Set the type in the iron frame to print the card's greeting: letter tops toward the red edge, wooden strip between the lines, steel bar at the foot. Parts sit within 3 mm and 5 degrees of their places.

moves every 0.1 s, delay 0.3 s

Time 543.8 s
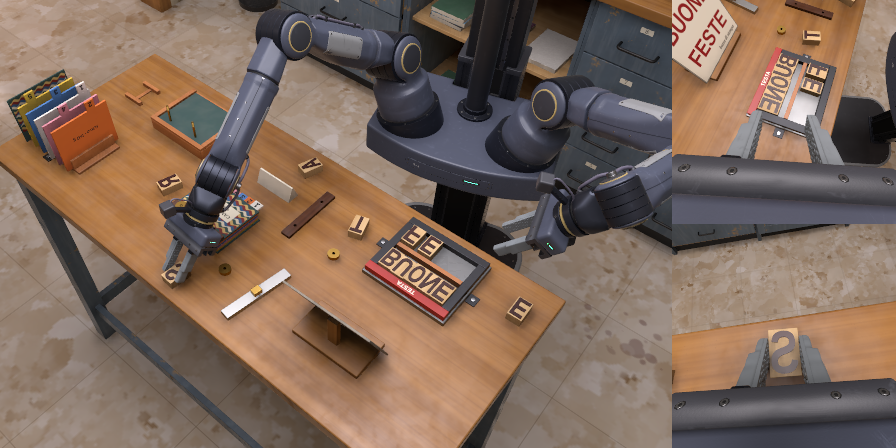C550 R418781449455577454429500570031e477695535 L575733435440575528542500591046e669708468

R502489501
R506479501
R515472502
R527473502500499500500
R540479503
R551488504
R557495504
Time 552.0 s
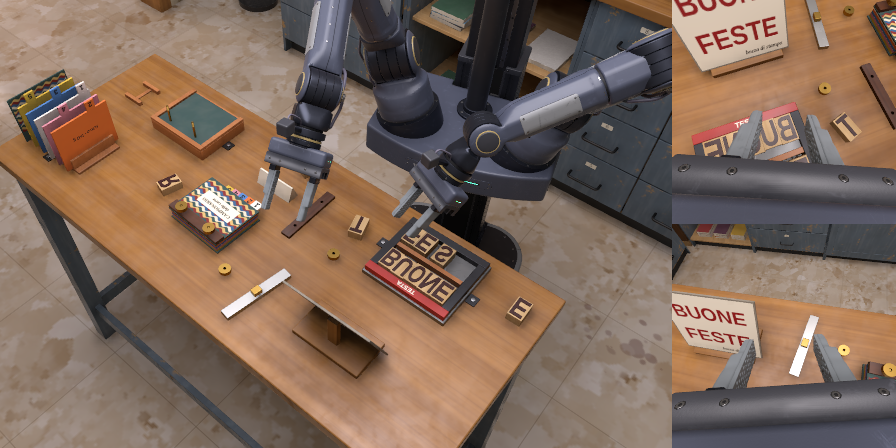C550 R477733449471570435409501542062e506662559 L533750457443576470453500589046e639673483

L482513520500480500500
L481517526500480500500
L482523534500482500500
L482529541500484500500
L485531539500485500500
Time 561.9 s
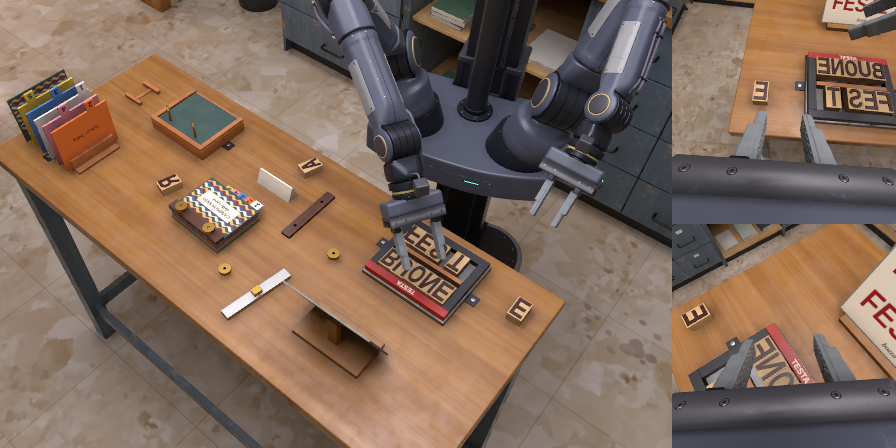C550 R544754437523573436406499465062e504672537 L602747457452568444424500565036e657661547

R556517493500480500500e506533464 L521486500505500496500
R557518494500480500500e507537464 L510494500
R551517494501482500500
R543519494500486500500 L500499501
R532520493500491500500
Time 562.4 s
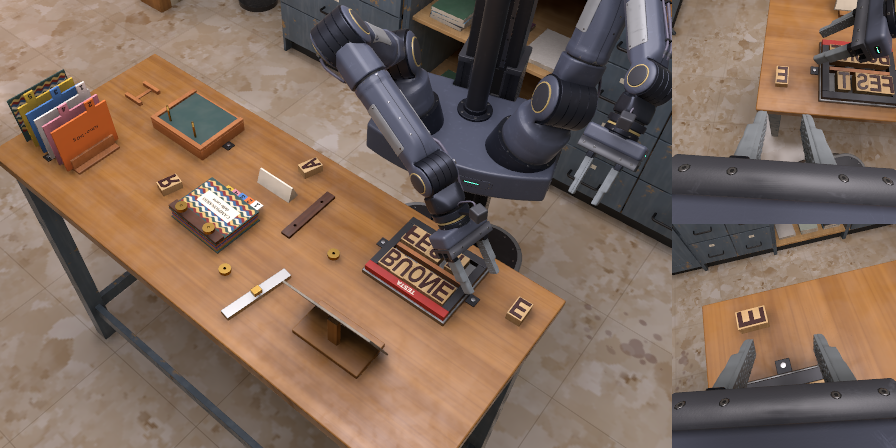C550 R572764432543574448423500436062e504686519 L618734459458576450424500564036e650662562

R522520494
R512515495
R505507498
R500501499
hold
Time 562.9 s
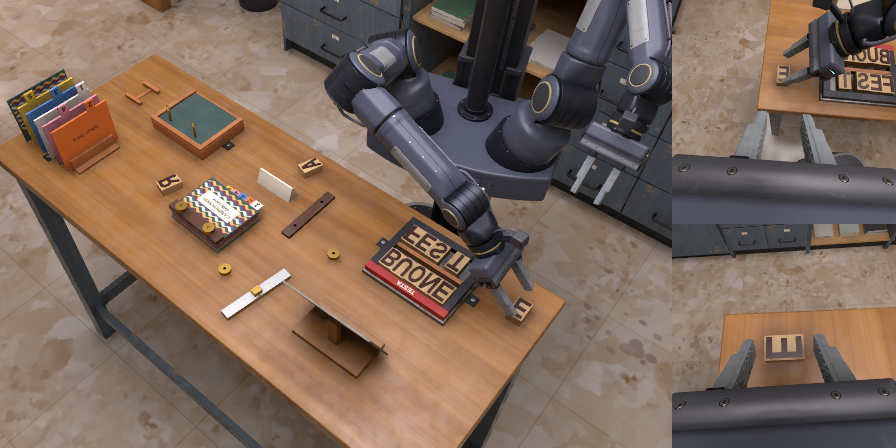C550 R592774428553575459439500421062e511702505 L619733459458576451424500564036e650662562

hold
hold
R499499502500499500500
R498499502 L498499502
R498499502
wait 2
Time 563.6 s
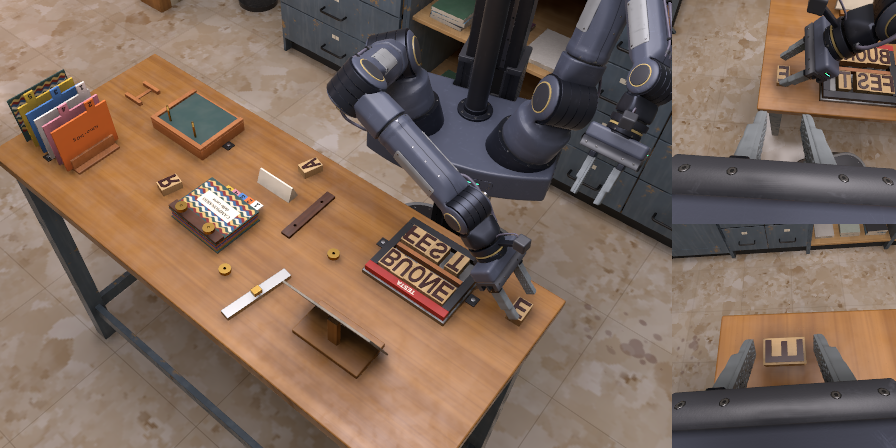C550 R593776427553575459439500421062e512703504 L619733459458576451424500564036e650662562

hold
R500501501500501500500
R501503500500502500500
R502504500500503500500
R502504500
R502504500
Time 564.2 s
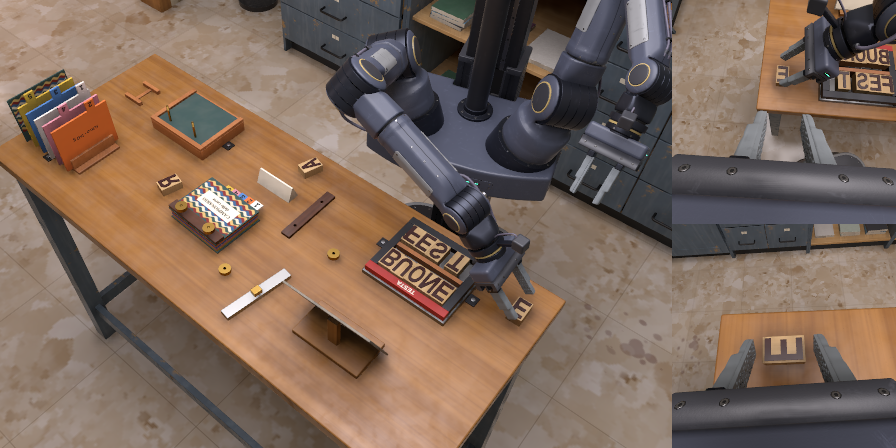C550 R593776428553575460439500421062e512704504 L618733459458576451424500564036e650662562

R501505500 L499500501
R501503501499501500500
hold
hold
R499499501500500500479
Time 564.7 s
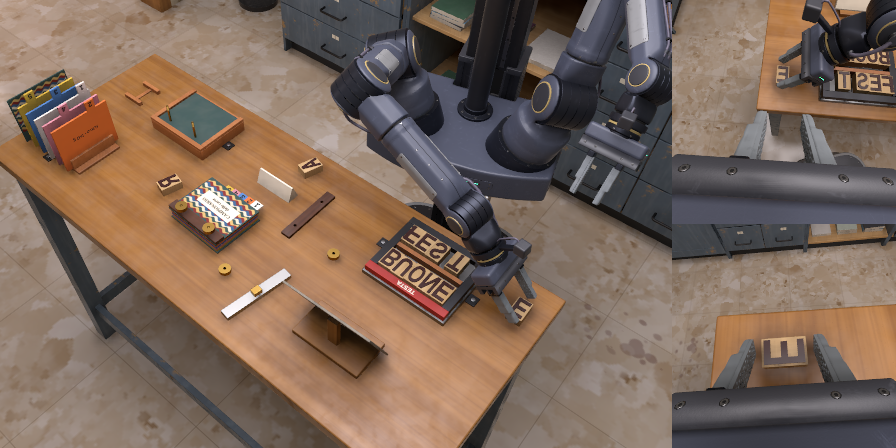C550 R594780427552575458437500422062e514704503 L618734459458576451424500564036e650662562

hold
hold
hold
hold
hold
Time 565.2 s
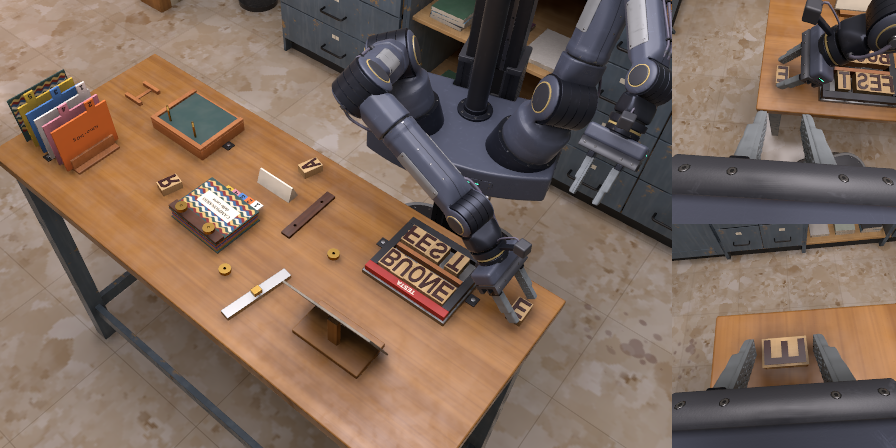C550 R594779427551574457436500423061e514703504 L618734459458576451424500564036e650662562

hold
R500499501500500500490
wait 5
R498492502
R497483503
R490473510
R482470517e483476520
R472478526
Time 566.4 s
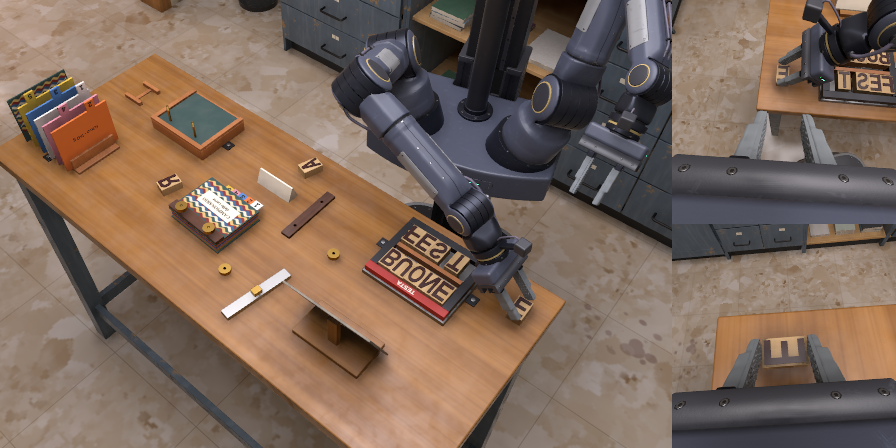C550 R594778427551574457436500423049e514703504 L618734459458576451424500564036e650662562

R466489531500501500500
R464497534
R467500531
R474502525 L500499501
R483503516
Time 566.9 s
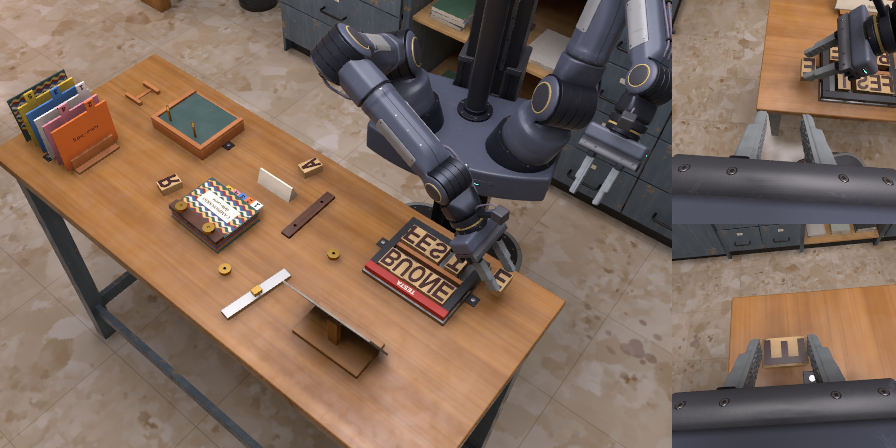C550 R582768438551574456435500424049e504692514 L618734459458576451424500565036e650662562

R493502508
R497500503500501500500
hold
hold
hold
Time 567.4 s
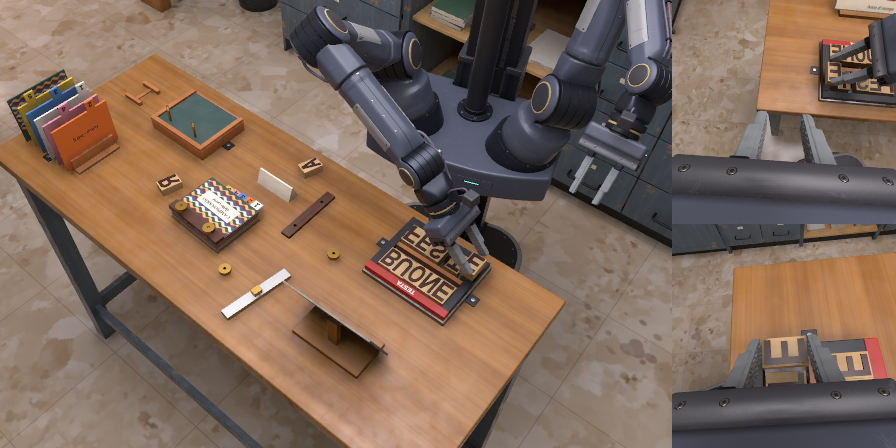C550 R572769447551574457435500424049e494689523 L618733459458576451424500565036e650662562

hold
hold
R501500500
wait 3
R500504502
R500509502
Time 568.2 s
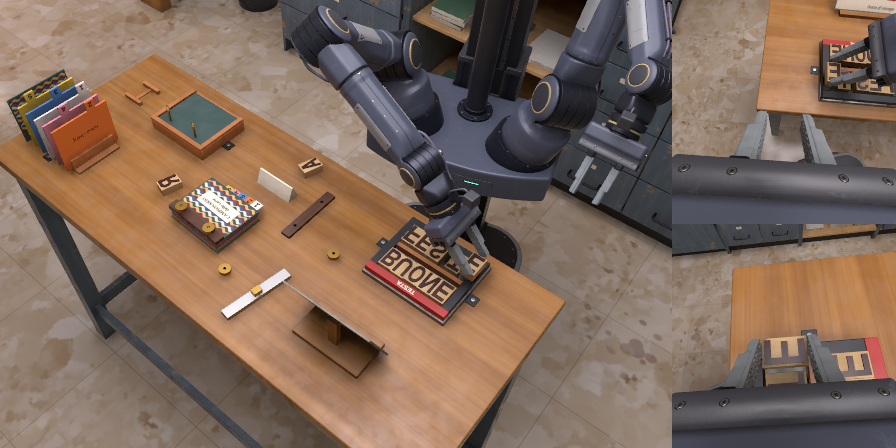C550 R572769447551574456435500424049e495689523 L618733459458576451424500564036e650662562

R497509504
R493505507
R491501508
R492499507
R494499505
R496499504
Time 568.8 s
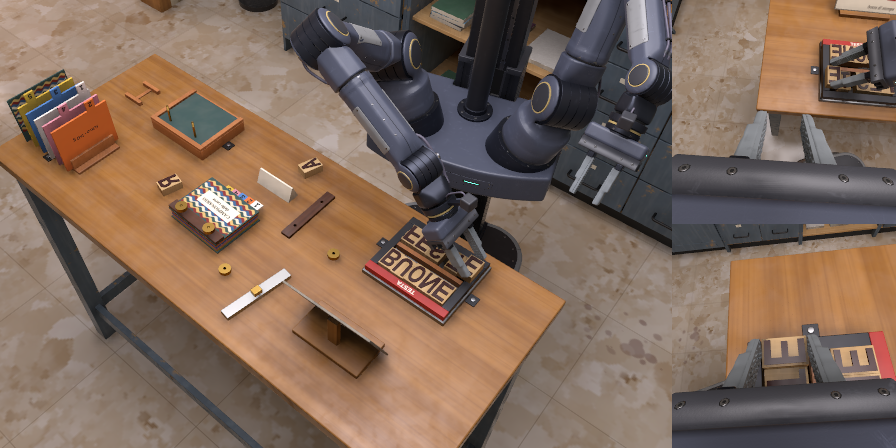C550 R572772448551574456435500424049e494689523 L618734459458576451424500564036e650662562

hold
hold
R499500502
hold
hold
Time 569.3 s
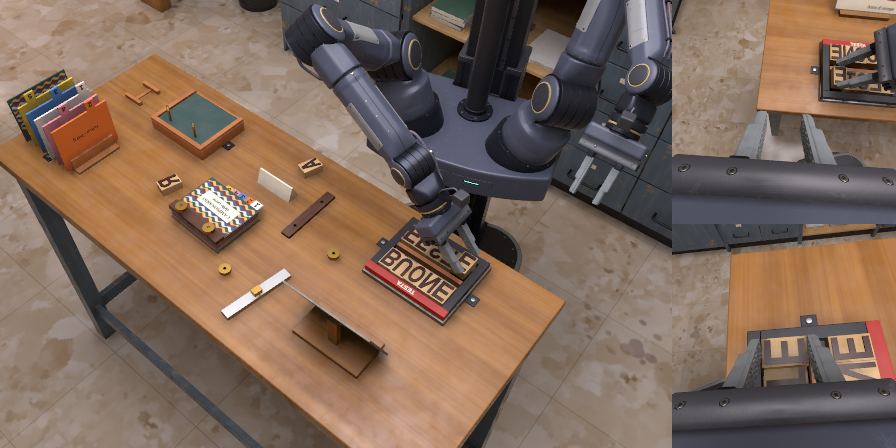C550 R569772450551574456435500424049e492689525 L618734459458576451424500564036e650662562

R500502502
R500504501
R500506501
R500506501
R500506501
R500505501
R500504500
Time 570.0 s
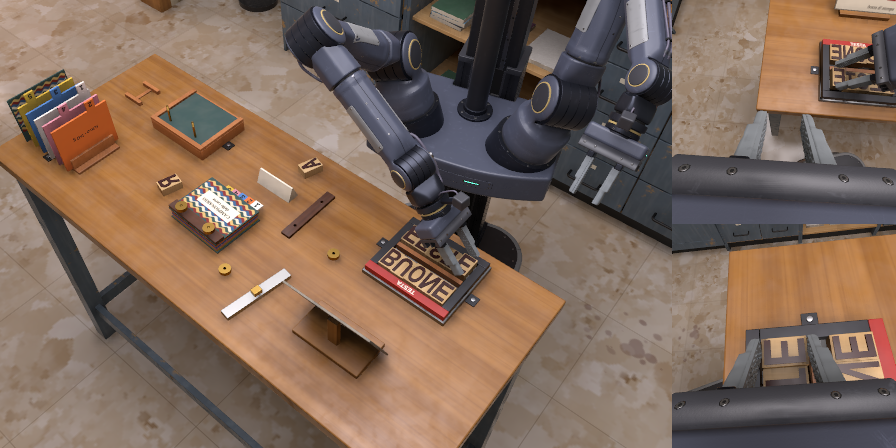C550 R569774450551574456435500424049e492690524 L618733459458576451424500564036e650662562

hold
R500500501
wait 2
R500500501500500500510
R500500501500500500506
hold
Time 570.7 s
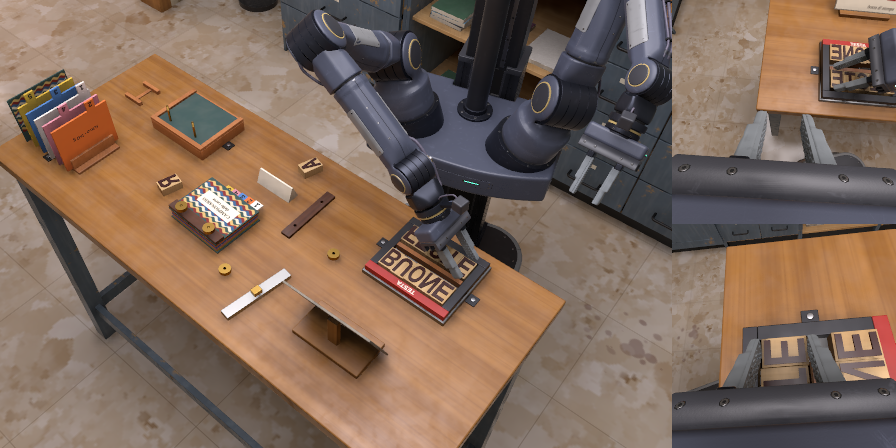C550 R569776450551574456435500424049e493691523 L618733459458576451424500564036e650662562

hold
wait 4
R500497501
R500494501e501497502
R499486501e498494506
R496479501500500500497e494494510
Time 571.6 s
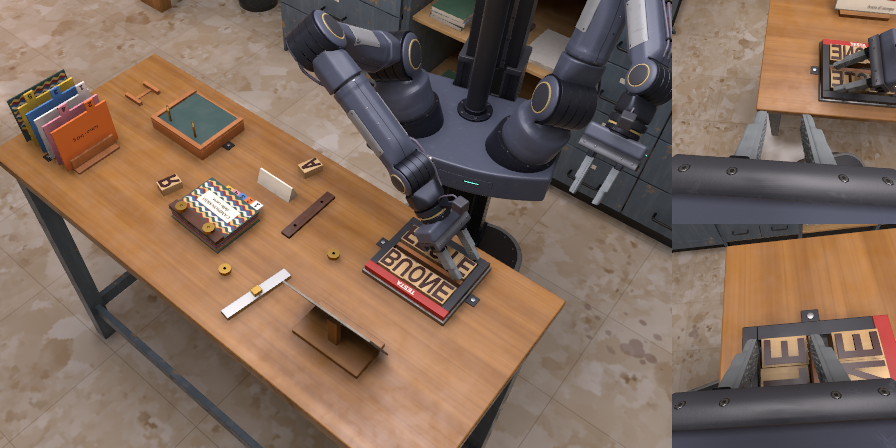C550 R569777450551574456435500424055e493691523 L618733459458576451424500564036e650662562

R486475500e487495515
R474478499500501500500e481499519
R459483497499502499500
R450492497499502499497
R442496496500502499500
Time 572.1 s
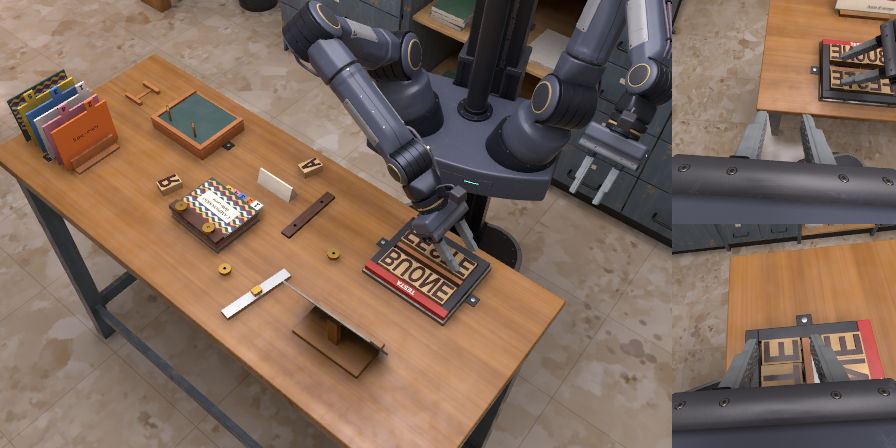C550 R565768450550574456435500424053e491688527 L618733459458576451424500565036e650662562

R443498497500502500497e465524522
R441499496500502500500e468525523
R442499496499502500500
R442500496499502499500
R443499496499503499495
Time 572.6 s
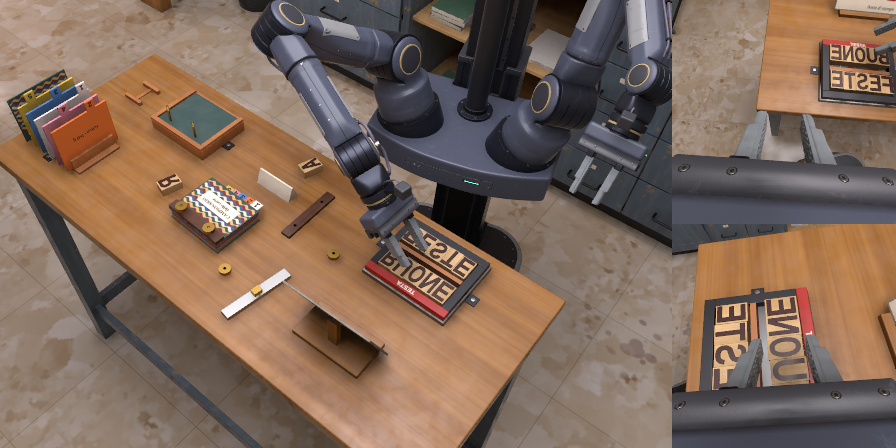C550 R538765448549574454432500427046e474695539 L618733459458576451424500565036e650662562

R443499496e482524515
R443499496500502500500e484525512
R441500496500502500500
R443500496500503500496
R443500496
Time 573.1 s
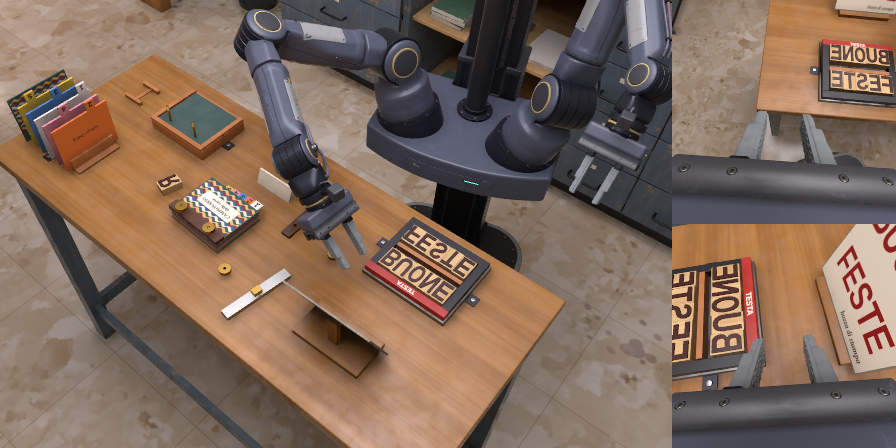C550 R508765446548573451429500429041e463707549 L618733459458576451424500564036e650662562

R443500496499502500500
R441503496499502500500
R446506496499503500500
R455514494
R469522493500502500497
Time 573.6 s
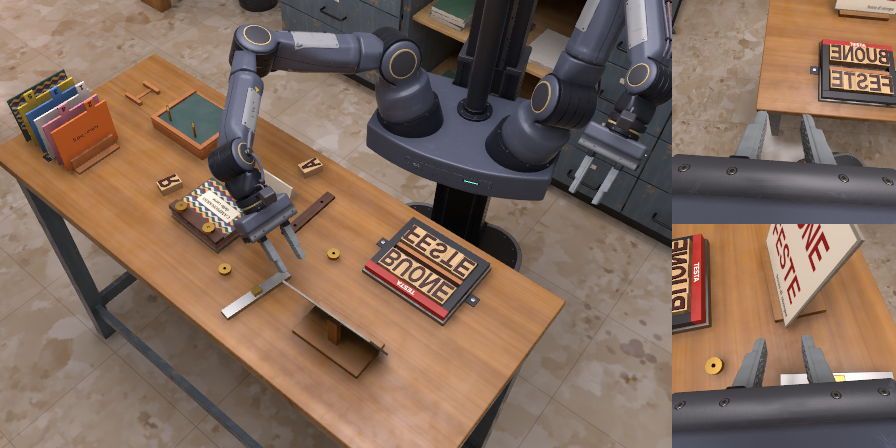C550 R481765444547572450427500432037e458717552 L618733459458576451424500565036e650662562

R486525491
R499521492
R505512494
hold
hold
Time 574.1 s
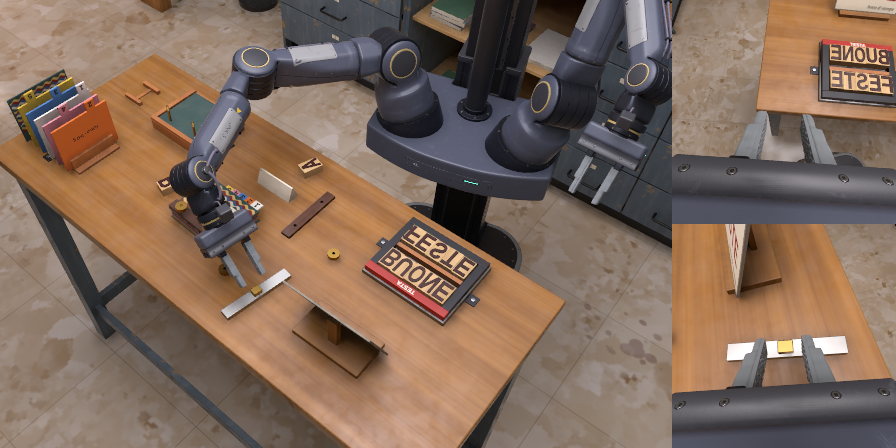C550 R461775441546572448424501435034e458727546 L618733459458576451424500564036e650662562

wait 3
R501500501
R501502500
R501505500500501500500
R502505500
R502505500
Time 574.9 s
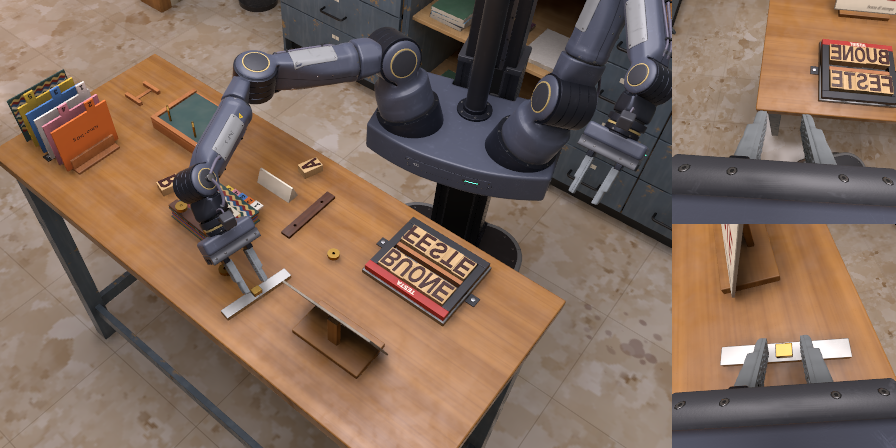C550 R462777439546572448424500435034e458729545 L618733459458576451424500564036e650662562

R502505500
R502504500
hold
hold
R501499500499500500477
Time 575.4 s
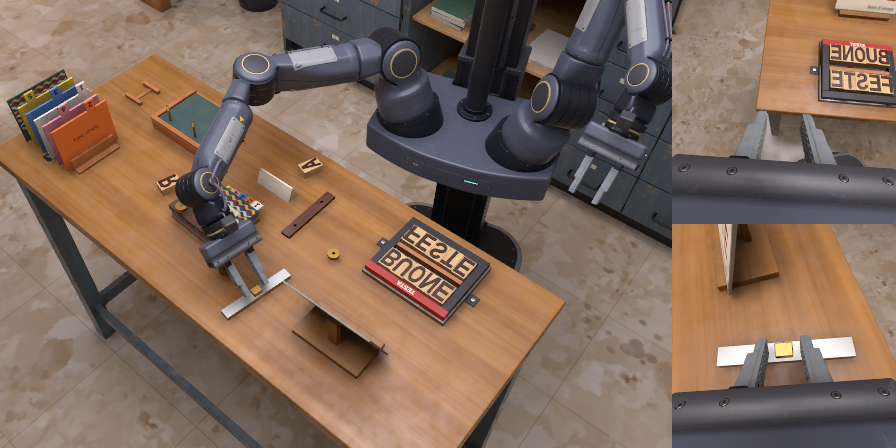C550 R462779439545572447424501435034e458731545 L618733459458576451424500564036e650662562

hold
hold
hold
hold
hold
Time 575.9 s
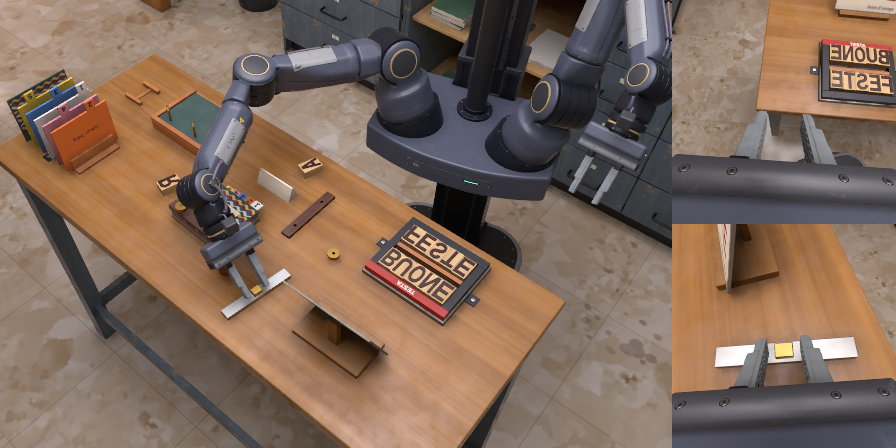C550 R462780439545572447424500435027e458731545 L618733459458576451424500564036e650662562

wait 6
R504490501500501501500
R508482502500503501500
R517477503500509500500
R525480504500515500500e499465521
R532483505500519500500
R536485506500521500500
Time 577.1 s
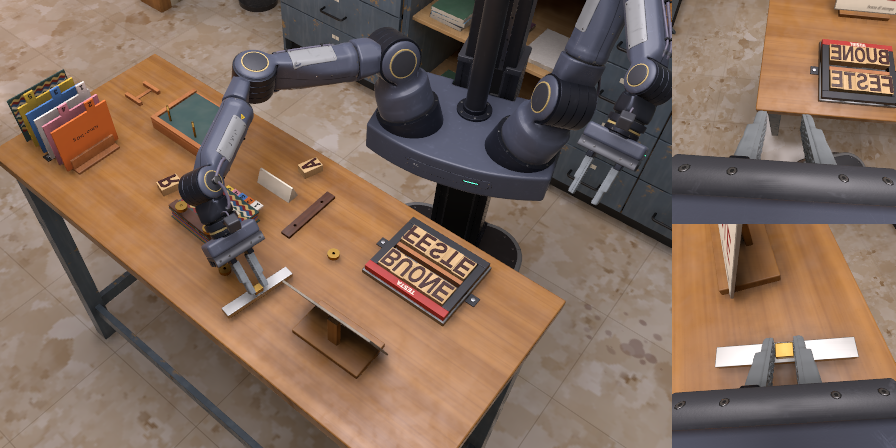C550 R464777439544572446423500437020e458728546 L618733459458576451424500564036e650662562

R538487507500520499500
R541485508500520499500
R539486509500520500500
R538486510500520500500
R542484513501514500500
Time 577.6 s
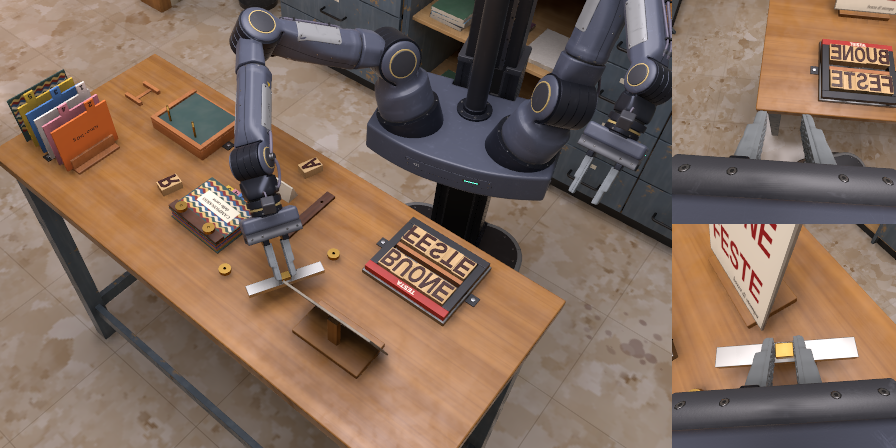C550 R479770441524572435406500465020e461706554 L618733459458576451424500564036e650662562

R547481515501508500500
R551479514502506500500
R552477511501508499500e551469500
R553475506500511499500e548475501
R553474504499513500500e545480500
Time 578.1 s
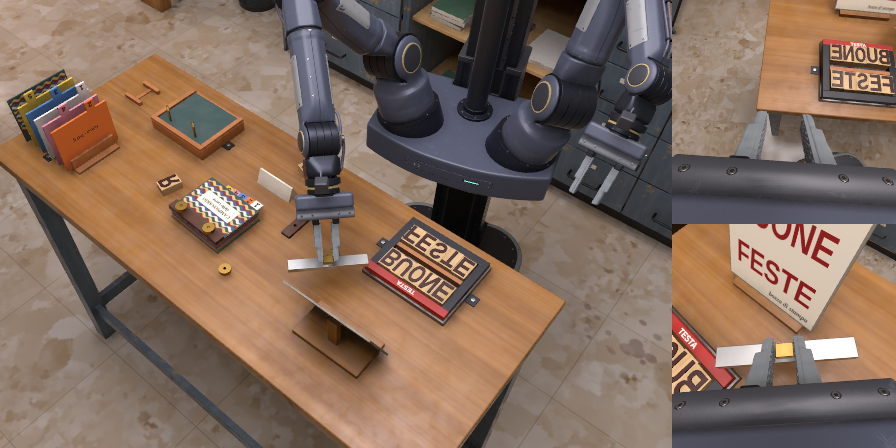C550 R501763446506573432400499491020e487675550 L618733459458576451424500564036e650662562

R553477504498515500500e542486497
R554483507498517500500
R550496513498519499500
R545507518499521499500
R540520523499521500500
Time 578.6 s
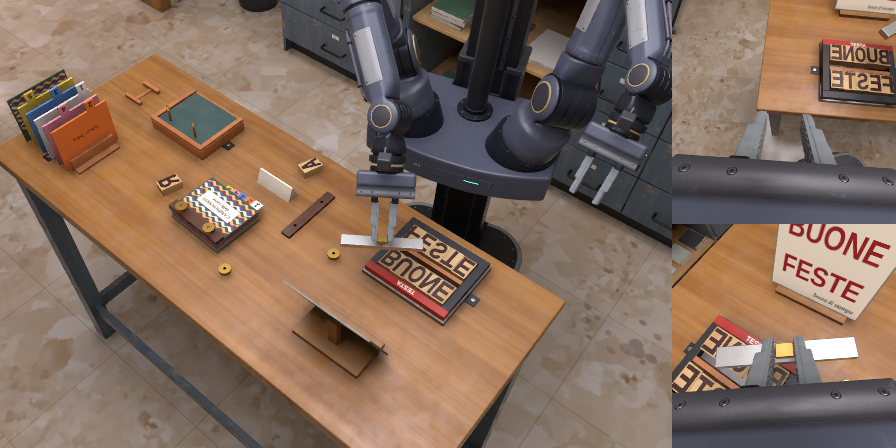C550 R527751449492573432401499511020e511663550 L618733459458576451424500564036e650662562

R538528526500520500500
R536533529500520500500
R533533528499520499500
R527528524499516500500
R518519517500511500500
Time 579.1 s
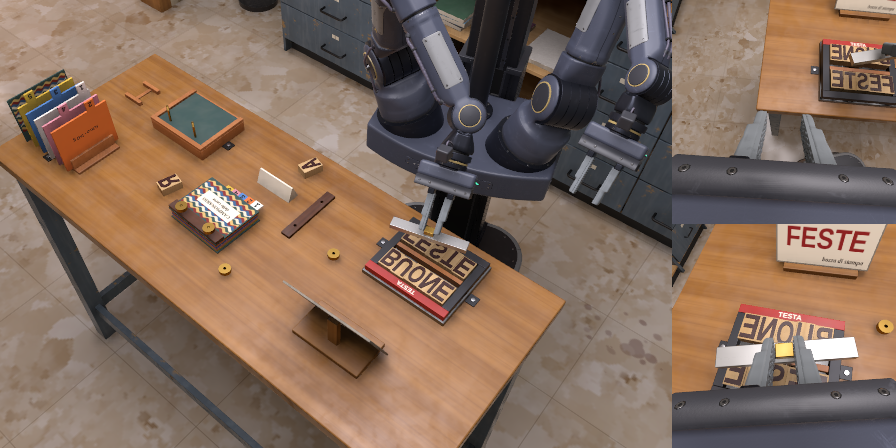C550 R550757458469572438410500544020e532663541 L618733459458576451424500564036e650662562

R509509509
R503502504500502499500
hold
R499498501
hold
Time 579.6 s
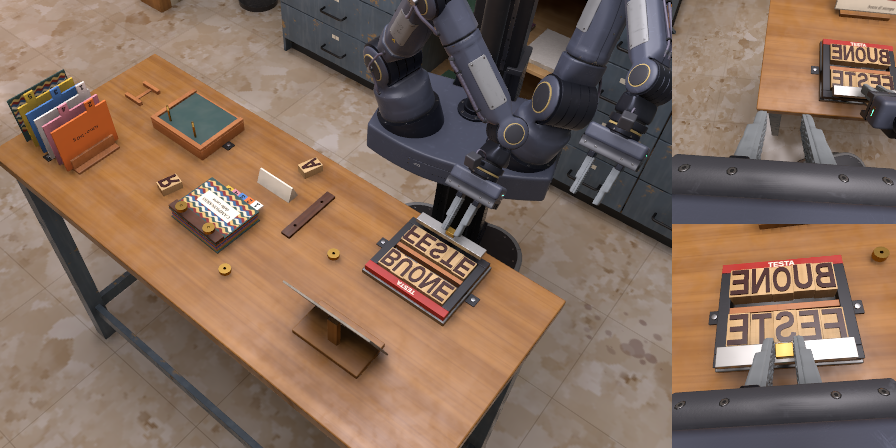C550 R562770468455572447423500564020e549668532 L618734459458576451424500564036e650662562

hold
R499499502
hold
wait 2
R499504501
R499509501
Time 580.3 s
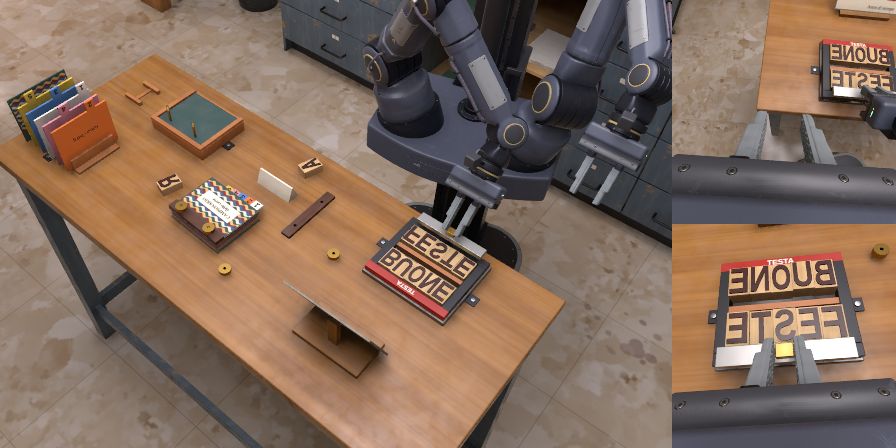C550 R562770468455572447424500565020e548668532 L618734459458576451424500564036e650662562

R497509500
R496504497
R493500494
R492499492
R492499493
R494499494
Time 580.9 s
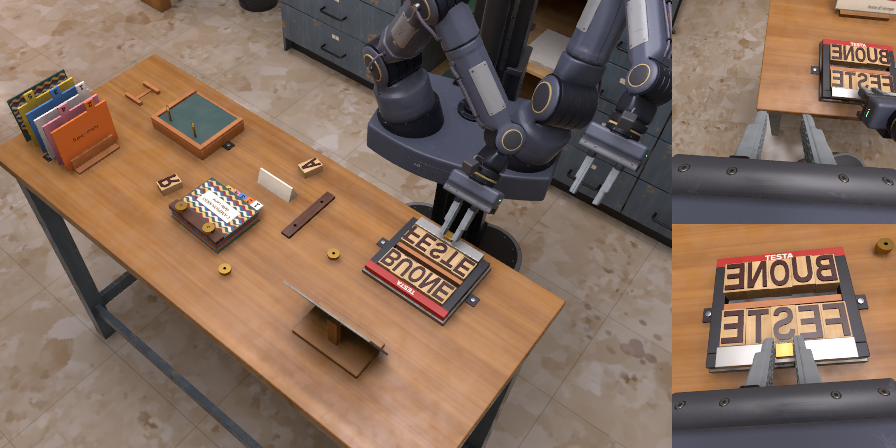C550 R561773468455572447424500565020e549670530 L618734459458576451424500564036e650662562

R495498496
R497498497
R498498499
hold
hold
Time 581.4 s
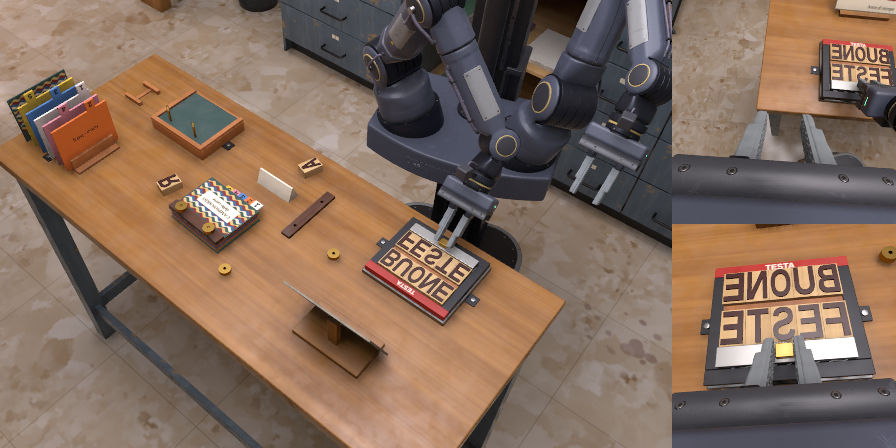C550 R558773464455572447424500565020e548671529 L618734459458576451424500564036e650662562

hold
R499499501499500500500
R499500501498500499500
R499501502497500497500
R498501502497500497500
R497500503
R497500503500500501500
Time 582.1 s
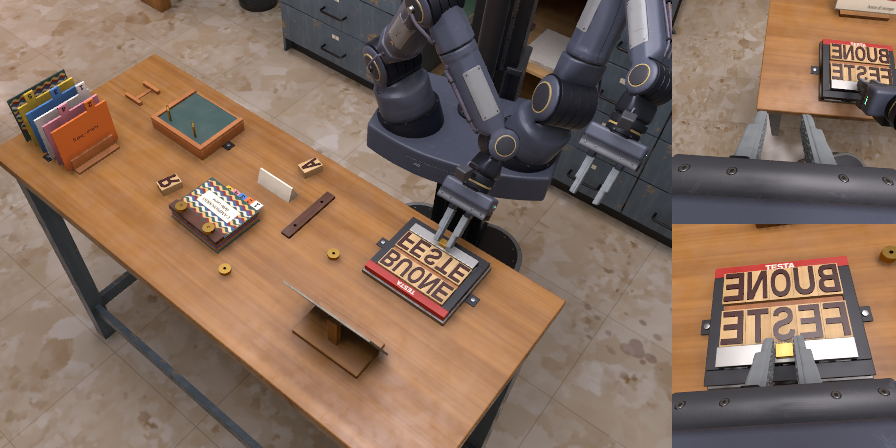C550 R558774464456572447424501565020e547670529 L618734459458576451424500564036e650662562

R498502502501500502500
R498504502502500503500
R499505502502500503500
R499505502
R499505502
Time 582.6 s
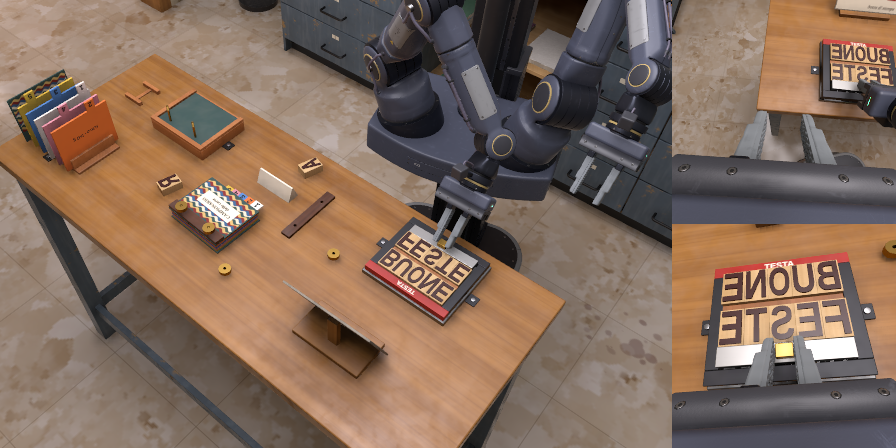C550 R557775464457572445424504564020e547670529 L618734459458576451424500564036e650662562

R499503502
R499501502
hold
hold
R500499501
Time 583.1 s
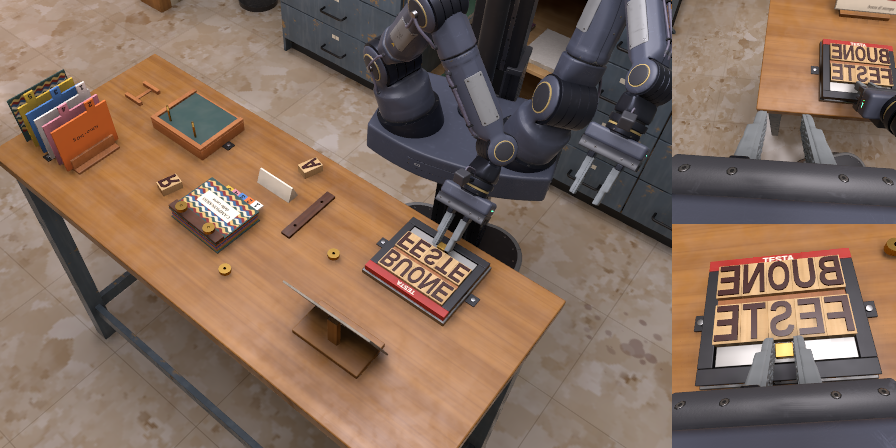C550 R557777464456572447424501564020e549672527 L618734459458576451424500564036e650662562

hold
hold
hold
R499499501500500500510
hold
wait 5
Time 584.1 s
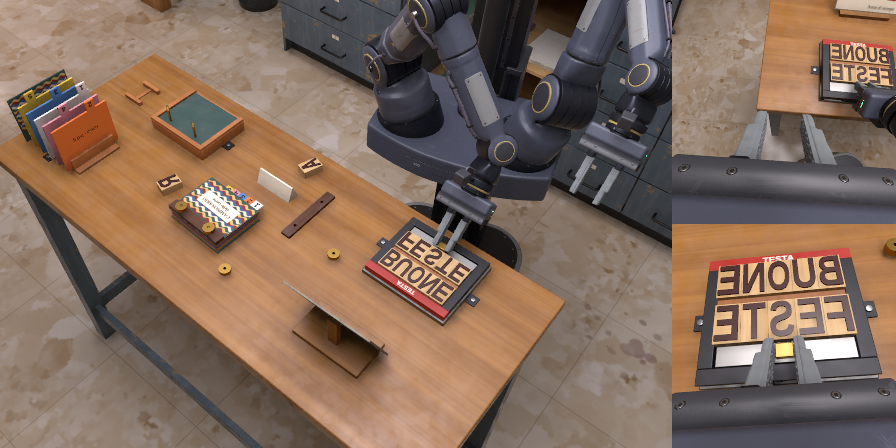C550 R557777464455572447424500565022e549672527 L618734459458576451424500564036e650662562

hold
R500493502
R500485503500500500512
R503472506
R505462508500500500529
R508457511
R509459513500500500524
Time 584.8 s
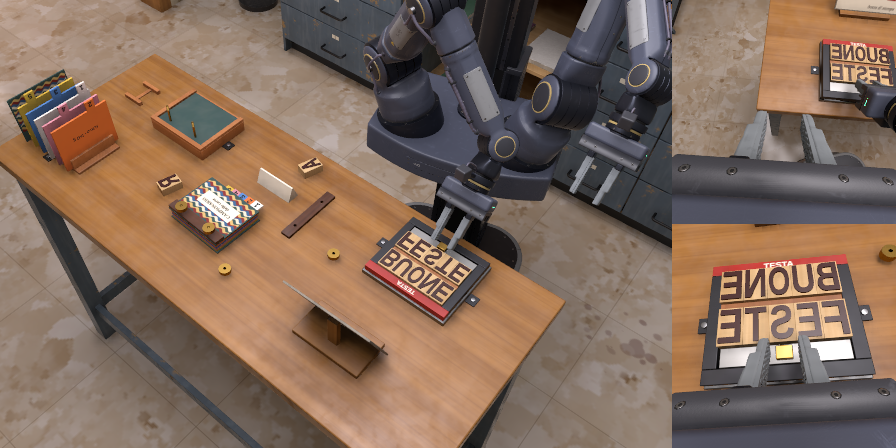C550 R557773464455572447424500565030e548671529 L618734459458576451424500564036e650662562

R508468511
R506478508
R503489504
R500496502
hold
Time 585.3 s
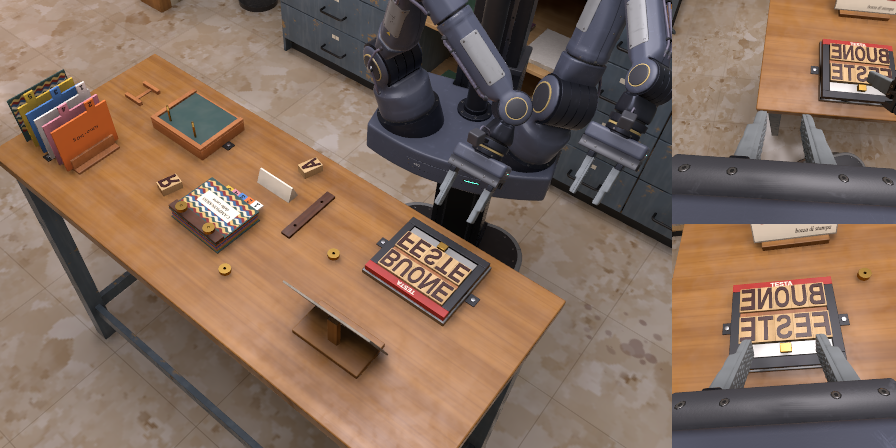C550 R562754469456572447424500564066e542663540 L618733459458576451424500565036e650662562

hold
hold
hold
hold
hold
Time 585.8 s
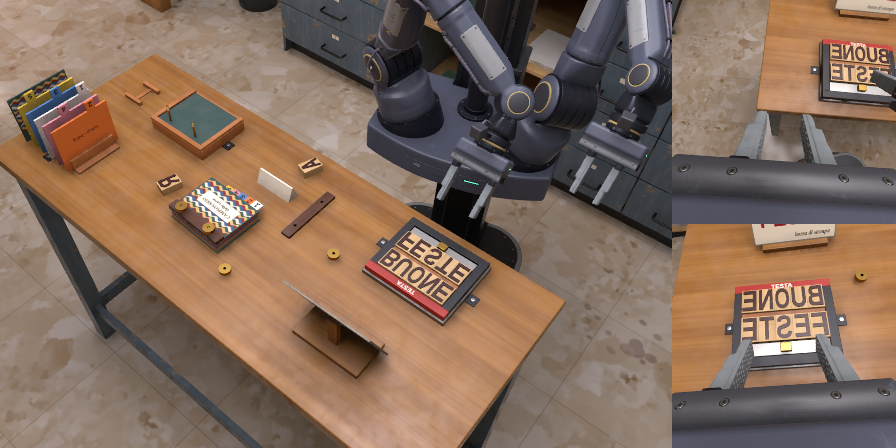C550 R562753470455572447424500565066e541662542 L618733459458576451424500564036e650662562

hold
hold
hold
hold
hold
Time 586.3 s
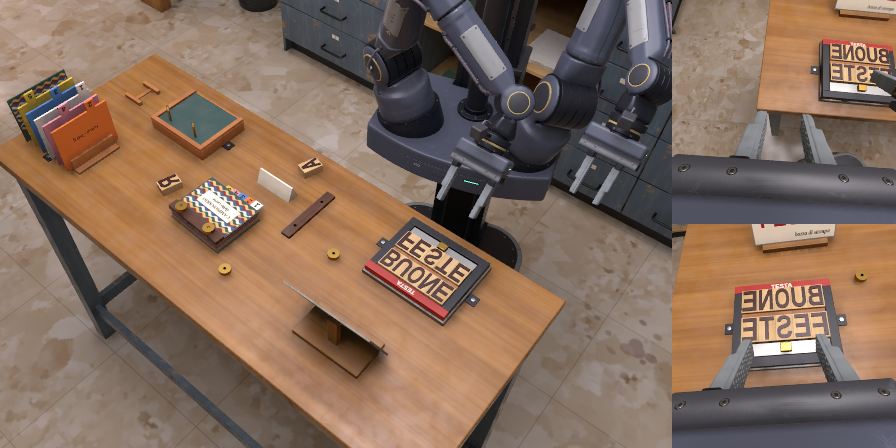C550 R562753470455572447424500565066e541662542 L618733459458576451424500564036e650662562

done
